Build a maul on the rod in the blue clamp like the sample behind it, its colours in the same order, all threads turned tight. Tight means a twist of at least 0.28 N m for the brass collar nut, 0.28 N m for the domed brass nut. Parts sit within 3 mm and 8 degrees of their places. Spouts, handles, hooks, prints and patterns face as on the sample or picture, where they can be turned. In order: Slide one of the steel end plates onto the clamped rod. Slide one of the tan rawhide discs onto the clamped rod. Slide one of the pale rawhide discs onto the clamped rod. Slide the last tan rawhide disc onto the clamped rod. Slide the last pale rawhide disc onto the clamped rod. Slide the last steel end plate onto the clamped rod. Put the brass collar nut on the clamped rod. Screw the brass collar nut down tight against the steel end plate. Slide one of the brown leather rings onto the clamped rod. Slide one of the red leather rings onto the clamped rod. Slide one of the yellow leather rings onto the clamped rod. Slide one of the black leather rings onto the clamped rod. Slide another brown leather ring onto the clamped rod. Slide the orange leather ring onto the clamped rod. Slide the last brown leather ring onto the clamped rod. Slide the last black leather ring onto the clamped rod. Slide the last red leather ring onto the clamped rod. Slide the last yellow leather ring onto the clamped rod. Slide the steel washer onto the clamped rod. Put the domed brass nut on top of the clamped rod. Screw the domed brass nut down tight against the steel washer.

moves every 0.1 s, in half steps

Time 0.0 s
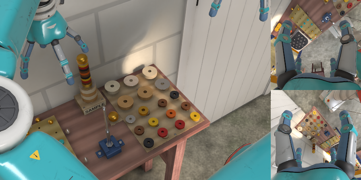C548 R556591397501600500418501443126t500427623i572500623m500572623r428500623e628550392 L456610373500600501582499557126t500573623i573500623m500427623r427500623e456571301

R501498498 L501496498
B501500505
L501498498 B502500518
L500498497 B504500537
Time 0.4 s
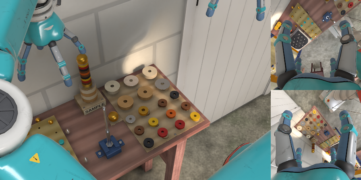C548 R553591397501600500420501441126t500427623i572500623m500572623r428500623e626550394 L454610370500600501581499559126t500573623i573500623m500427623r427500623e456571300

R498496496 B505501553
L497498497 B506503561
L497500500 B507505564
B507507559
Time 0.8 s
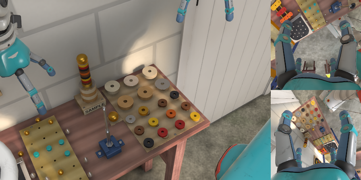C548 R536591394501600500431501428126t500427623i572500623m500572623r428500623e606550405 L442610351500600501570499572126t500573623i573500623m500427623r427500623e457571281

B506509546
R502498499 B505511531
B503513517
L504496500
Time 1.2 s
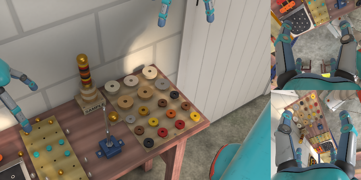C548 R525591392501600500438501421126t500427623i572500623m500572623r428500623e594550410 L436611340500600501562499579126t500573623i573500623m500427623r427500623e458571271

R508496497 L507494500
L504496500
hold
hold
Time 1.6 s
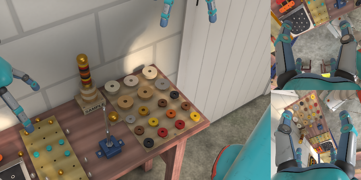C548 R525591392501600500439501421126t500427623i572500623m500572623r428500623e595550409 L437610340500600501562499579126t500573623i573500623m500427623r427500623e459571271

hold
hold
hold
hold
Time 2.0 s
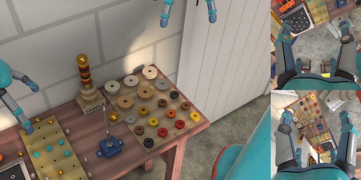C548 R526591392501600500439501421126t500427623i572500623m500572623r428500623e595550410 L437610339500600501561499579126t500573623i573500623m500427623r427500623e459571271

hold
B500500500 E491501
E467502
E435504
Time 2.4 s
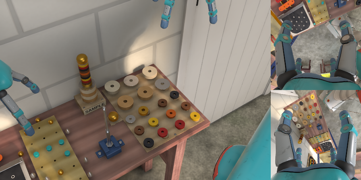C548 R526590391501600500439501421126t500427623i572500623m500572623r428500623e595550409 L438610338500600501561499579126t500573623i573500623m500427623r427500623e460571270

R502496499 E408505
R498500504 L498500504 E398506
R503498500 L501498501 E410505
E440504
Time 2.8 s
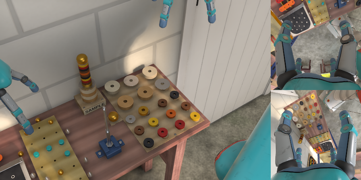C548 R525591392501600500439501421126t500427623i572500623m500572623r428500623e595550410 L437610339500600501561499579126t500573623i573500623m500427623r427500623e459571271

hold
hold
hold
L503496499
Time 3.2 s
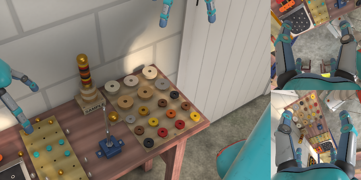C548 R525591392501600500439501421126t500427623i572500623m500572623r428500623e595550410 L437611339500600501561499579126t500573623i573500623m500427623r427500623e459571271

hold
L502496496
hold
R498498499
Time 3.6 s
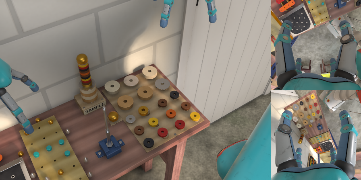C548 R526591392501600500439501421126t500427623i572500623m500572623r428500623e595550410 L437610339500600501561499579126t500573623i573500623m500427623r427500623e459571271

R498502499
R498508499497502501500
R496512500493504501500e494518517
R493518501493506501500e490526524
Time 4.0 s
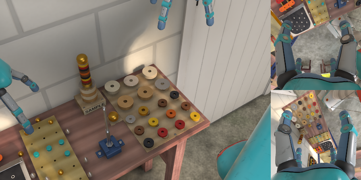C548 R524593392500600497437498422126t500427623i572500623m500572623r428500623e594552411 L437610339500600501561499579126t500573623i573500623m500427623r427500623e459571271

R492522503491508500500e488530528
R492526503488510501500e489532530
R492530503487512503500e492538534
R491534504486512502500e491544536
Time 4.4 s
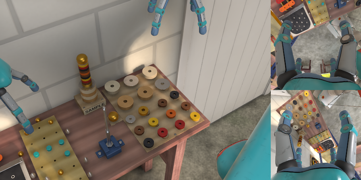C548 R522599392499600490432492427126t500427623i572500623m500572623r428500623e592559418 L437610339500600501561499579126t500573623i573500623m500427623r427500623e459571271

R490538506484514501500e492552538
R492538507483518503500e496556538
R493538510483522503500e500562540
R495538511480524503500e504566540
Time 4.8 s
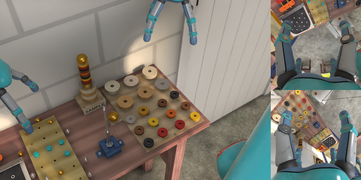C548 R520608394495597476422481440126t500427623i572500623m500572623r428500623e591571426 L437610339500600501561499579126t500573623i573500623m500427623r427500623e459571271

R497540514479524502500e510570539
R500540518479528502500e515574537
R501538521479530501500e518576534
R503538524478534500500e525576531
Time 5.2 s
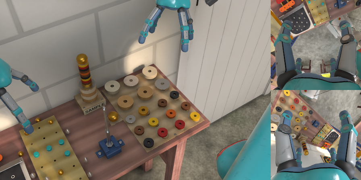C548 R519616397489593464413473458126t500427623i572500623m500572623r428500623e593586434 L437610339500600501561499579126t500573623i573500623m500427623r427500623e459571271

R507536526478536500500e532570525
R510536530479536501500e538570522
R513534531479536501500e538568517
R516534535480538499500e545568514
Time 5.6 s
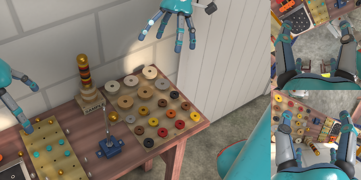C548 R521625404476585453405468492126t500427623i572500623m500572623r428500623e601601439 L437610339500600501561499579126t500573623i573500623m500427623r427500623e459571271

R519532537483538498500e546566510
R521530538483538498500e546558506 Le501500498
R522528536483536498500e547552501
R525526535486536497500e546546499
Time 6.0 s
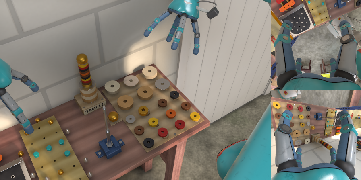C548 R525632412464580452407471522126t500427623i572500623m500572623r428500623e611614440 L437610339500600501561499579126t500573623i573500623m500427623r427500623e459571271

R525524535488534496500e549540496
R526522533488532496500e546534494
R526518529490528497500e539528493
R525516526493526496500e538526492
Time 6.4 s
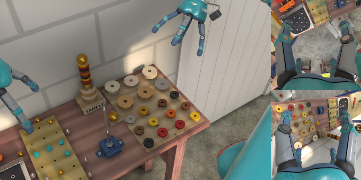C548 R529636419455577454413475543126t500427623i572500623m500572623r428500623e620621439 L437610339500600501561499579126t500573623i573500623m500427623r427500623e459571271

R521514524493524496500e530516493
R520512519495520497500e530514493
R517508515496516498500e523512494
R514504512496512498500e516510495
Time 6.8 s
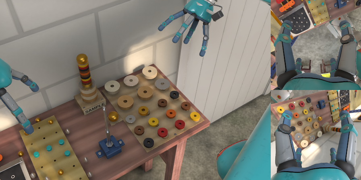C548 R533639424450576458420479557126t500427623i572500623m500572623r428500623e627625437 L437610339500600501561499579126t500573623i573500623m500427623r427500623e459571271

R510502507496508498500e511506497
R505500503e505504498
hold
R502498501
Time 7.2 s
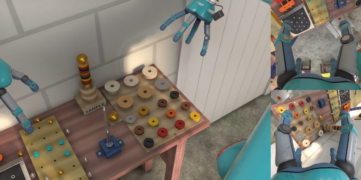C548 R534640425449576459422481560126t500427623i572500623m500572623r428500623e628626437 L437610339500600501561499579126t500573623i573500623m500427623r427500623e459571271

hold
hold
hold
hold
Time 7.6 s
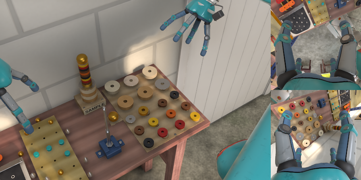C548 R534640425449576459422481560126t500427623i572500623m500572623r428500623e628626437 L437610339500600501561499579126t500573623i573500623m500427623r427500623e459571271

R502494496
hold
hold
hold
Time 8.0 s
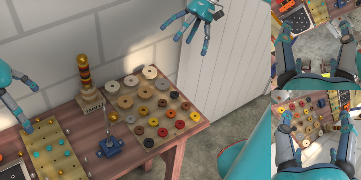C548 R534640425449576459422481560126t500427623i572500623m500572623r428500623e628625437 L437610339500600501561499579126t500573623i573500623m500427623r427500623e459571271

R499508502504506502500t500505500i495500500m500495500r505500500 L502498496
R497522505507514504500t500512500i488500500m500488500r512500500 L501496494
R495538509508522506500t500511500i489500500m500489500r511500500 L502496492
R494550512512528508500t500509499i490500499m500490499r510500499 L503496490
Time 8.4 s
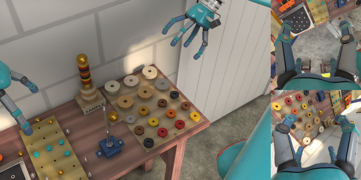C548 R533646427443576469431475568109t500439623i561500624m500561624r439500624e632627436 L437610338500600501561499579126t500573623i573500623m500427623r427500623e459570270

R493558514513530509500t500506499i497500499m500497499r503500499 L502498487
R492560516513532509500t500505500i496500500m500496500r504500500 L500498482
R492560516513534509500t500499501i493500501m500493501r507500501 L500498482
R492560516515534510500t500511502i473500499m500473499r527500499 L500498482
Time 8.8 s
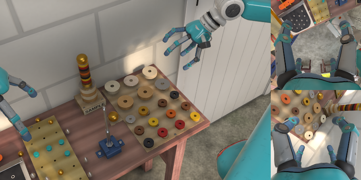C548 R531658430434574489448465578099t500443623i556500623m500556623r444500623e638630433 L437610335500600501561499579126t500573623i573500623m500427623r427500623e458570267

R490560515515532510500t500502500i498500500m500498500r502500500 L500496482
R490560515513532509500t500508499i492500499m500492499r508500499 L500496482
R491562513513532509500t500497499i512500500m500512500r488500500 L500496482
R493560514515532510500 L502498483
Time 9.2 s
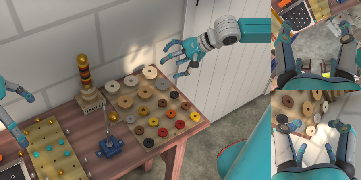C548 R529671434429569512470455584083t500450623i546500624m500546624r454500624e639640430 L437610332500600501561499579126t500573623i573500623m500427623r427500623e458570263

R491558513515532510500t500496500 L503498486
R492554512513530509500 L501496489
R495544509511526505500 L500496491
R496530507509518505500 L501498494
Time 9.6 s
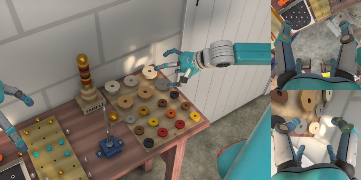C548 R527683437430562535493445584095t500446623i554500624m500554624r446500624e636656423 L437610329500600501561499579126t500573623i573500623m500427623r427500623e457570261

R498514504505510503500
L501498498
hold
R503498499
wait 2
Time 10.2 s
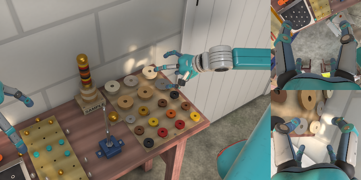C548 R527685438431561538496444583095t500446623i554500624m500554624r446500624e636659421 L437610329500600501561499579126t500573623i573500623m500427623r427500623e457570260

L503496499
L504494497
hold
hold
hold
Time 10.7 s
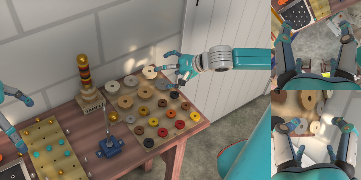C548 R527685438431561538496444583095t500446623i554500624m500554624r446500624e636659422 L437610329500600501561499579126t500573623i573500623m500427623r427500623e457570260

R489508503
R477520511
R468528515
R467532517
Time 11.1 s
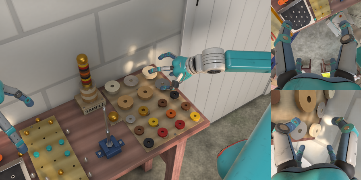C548 R522689440431561538496444583095t500446623i554500624m500554624r446500624e632662421 L437610329500600501561499579126t500573623i573500623m500427623r427500623e457570260

R476532512
R488528505t500506500i497500500m500497500r503500500
R501520498t500514500i490500500m500490500r510500500
R506512496i489500500m500489500r511500500
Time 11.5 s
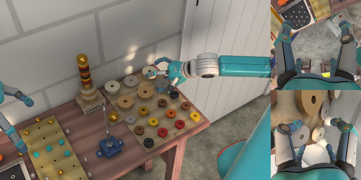C548 R519696441431561538496444583081t500455624i549500624m500549624r451500624e628665419 L437610329500600501561499579126t500573623i573500623m500427623r427500623e457570260

Rt500507499i489500499m500489499r511500499
Rt500495500i499500500m500499500r503500500
R503498499t500500499i493500499m500493499r511500499
Rt500508499i486500498m500486498r518500498
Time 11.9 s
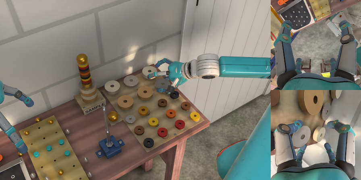C548 R520696441431561538496444583074t500453623i541500623m500541623r454500623e629666419 L437610329500600501561499579126t500573623i573500623m500427623r427500623e457570260

R502496496t500512498i484500497m500484497r518500497
R499482488499498502500t500520496i482500495m500482495r523500495
R498464477499496502500t500521496i487500496m500487496r523499495
R490444459500488500500t500517498i494500499m500494499r521499496
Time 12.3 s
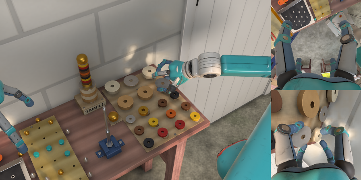C548 R519693439430561536495445583054t500456623i523500619m500523619r456500623e629665419 L437610329500600501561499579126t500573623i573500623m500427623r427500623e457570260

R479432444500478500500t500512499i504500502m500504502r517499498
R468430434500470500500t500509499i509500503m500509503r513498498e472464533
R461430431500468500500t500507500i511500503m500511503r511498499
R456430428500468500500t500506500i509500502m500509502r509498499
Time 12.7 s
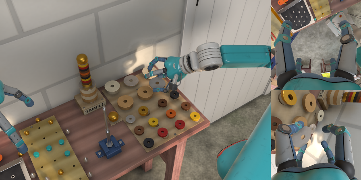C548 R512677423423561520477444580062t500455623i531500622m500531622r455500623e624659426 L437610329500600501561499579126t500573623i573500623m500427623r427500623e457570260

R454432427500468500500t500505500i507500501m500507501r508498499
R452434426500466500500t500507499i502500500m500502500r510498499
R450438427500468500500t500512498i495500499m500495499r516497498
R450438427500468500500t500517497i487500497m500487497r523497496
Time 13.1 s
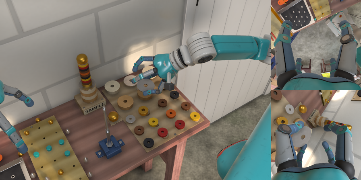C548 R501664407421561502458444572062t500456623i532500622m500532622r455500623e610654430 L437610329500600501561499579126t500573623i573500623m500427623r427500623e457570260

R448440426500468500500t500518497i486500496m500486496r526497495
R446442425500468500500t500514498i494500498m500494498r522497496
R446444425500468500500t500510499i504500501m500504501r517497497e419466501
R446446425500466500500t500508499i509500503m500509503r513497498
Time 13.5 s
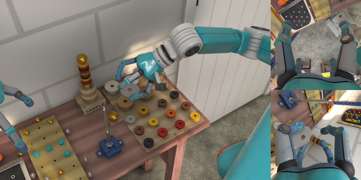C548 R491654393422561485444444561054t500456623i524500619m500524619r455500623e593647431 L437610329500600501561499579126t500573623i573500623m500427623r427500623e457570260

R444448424500468500500t500506500i510500503m500510503r510497499
R445454423500470500500t500505500i509500502m500509502r508498499
R449462429500472500500t500504500i507500501m500507501r508498500
R460478442500480500500t500506499i503500500m500503500r510498499
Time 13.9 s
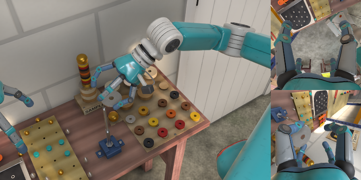C548 R479645376428562468431444547066t500455623i534500623m500534623r454500623e575641427 L437610329500600501561499579126t500573623i573500623m500427623r427500623e457570260

R473488457499490502500t500511498i495500499m500495499r515498498
R487494478t500516497i487500497m500487497r523498496
R497496492t500518497i485500496m500485496r526497495
R501498498500500500500t500514498i492500498m500492498r523497496
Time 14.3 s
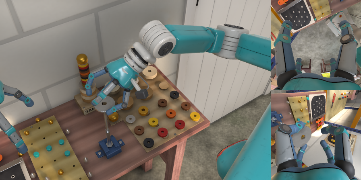C548 R475644370429561465430444544053t500457623i523500620m500523620r455500623e569640424 L437610329500600501561499579126t500573623i573500623m500427623r427500623e457570260

Rt500510499i503500501m500503501r518497497
Rt500506500i510500503m500510503r512497499
R501502498t500505500i511500503m500511503r510497499
R499510497502500501500t500505500i509500502m500509502r508498500
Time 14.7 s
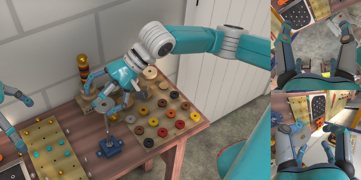C548 R475644370429561464430444544063t500455624i532500622m500532622r455500623e569640424 L437610329500600501561499579126t500573623i573500623m500427623r427500623e457570260

R499514497t500504500i507500501m500507501r507498500
R501512498t500507499i502500500m500502500r510498499
R503506499t500512498i494500498m500494498r517498497
Rt500517497i486500496m500486496r524497495
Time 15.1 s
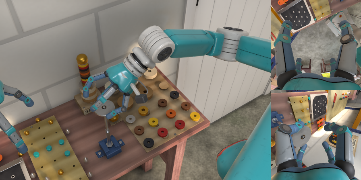C548 R475647370429561465430443543065t500456623i534500622m500534622r454500624e570642423 L437610329500600501561499579126t500573623i573500623m500427623r427500623e457570260

Rt500517497i486500496m500486496r526497495
Rt500514498i494500499m500494499r521497496
R503500499t500509499i505500502m500505502r515497498
R501514498t500507499i510500503m500510503r511497499
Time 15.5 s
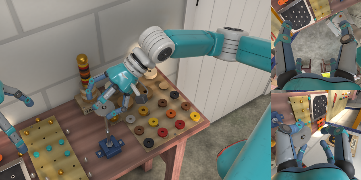C548 R475648370429561465430443543056t500456623i526500621m500526621r455500623e570642423 L437610329500600501561499579126t500573623i573500623m500427623r427500623e457570260

R501532498t500505499i511500502m500511502r509497499
R501556498i508500501m500508501r508498499
R501574498t500504500i506500501m500506501r507498500
R501584498t500509499i499500500m500499500r512498499
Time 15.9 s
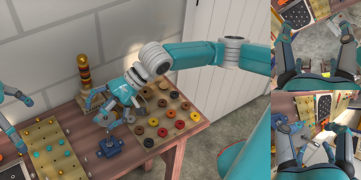C548 R474661370429561465430444543067t500455623i535500623m500535623r454500623e573649422 L437610329500600501561499579126t500573623i573500623m500427623r427500623e457570260

R503590499t500514498i491500498m500491498r519498497
R503592499t500518497i484500496m500484496r525497495
R503592499t500516497i488500496m500488496r525497494
R503580499t500512498i498500499m500498499r520497496
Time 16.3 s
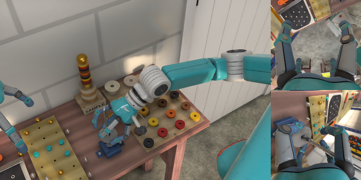C548 R475681370429561465430443544052t500457623i522500619m500522619r455500623e578659418 L437610329500600501561499579126t500573623i573500623m500427623r427500623e457570260

R503566499t500509499i507500502m500507502r516497498e513522488
R501550498t500507499i510500503m500510503r512497499
R502534501t500505500i506500502m500506502r508498500
R503516499t500502500i498500499m500498499r503499500
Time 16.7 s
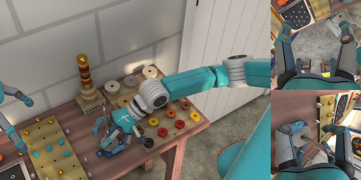C548 R475691370429561465430443544061t500455623i530500622m500530622r454500624e580663416 L437610329500600501561499579126t500573623i573500623m500427623r427500623e457570260

R501504498t500500499i494500498m500494498r500500499
Rt500499500i496500498m500496498r499500500
Rt500497500i500500499m500500499r498500500
Rt500496500i503500500m500503500r496500500
